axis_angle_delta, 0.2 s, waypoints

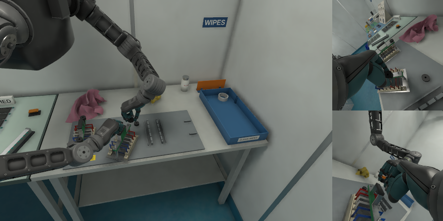R 280 -100 948, 32 62 -71, 32 64 70, 0, tips 21 44 81, 18 48 125, 6 44 74, -10 40 66. L 319 -20 942, -1 1 -100, 99 17 -1, 12, tips 15 -29 124, 15 -67 125, 6 -45 63, -10 -43 56. Base. Camera 484 -707 1568, 0 78 -63, 100 5 5

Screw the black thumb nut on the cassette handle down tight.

right position: 0.0 0.0 0.0; rotation: -0.41 0.82 0.41 0.1; thumb: 0.0 0.0 0.0; index: 0.0 0.0 0.0; middle: 0.0 0.0 0.1; ring: 0.0 0.0 0.0
left position: -1.2 1.1 -0.6; rotation: 0.00 0.00 -1.00 7.5; gripper: 0.0; thumb: 0.1 -0.9 -0.2; index: 0.1 0.9 -0.2; middle: 0.0 0.1 0.1; ring: 0.0 0.1 0.1
base: 0.0 0.0 0.0
